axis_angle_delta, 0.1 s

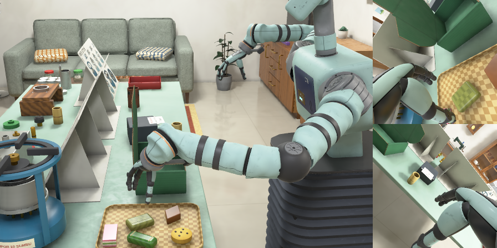R 275 -419 1003, 0 0 -100, 100 0 0, 81, tips 13 -10 103, 18 89 104, 3 90 105. L 639 295 887, 19 10 -98, -49 87 -1, 69, tips 13 1 104, 18 -80 105, 4 -80 105. Base. Camera 591 1327 1468, -7 -93 -35, -100 7 0

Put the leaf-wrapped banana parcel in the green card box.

right position: 0.0 0.0 0.0; rotation: 1.00 -0.05 0.02 0.1
left position: 0.1 0.1 -1.8; rotation: 0.02 0.06 -1.00 1.0; gripper: 6.6; thumb: 0.0 -0.4 0.0; index: 0.0 0.2 0.0; middle: 0.0 0.1 0.0
base: 0.0 0.0 0.0
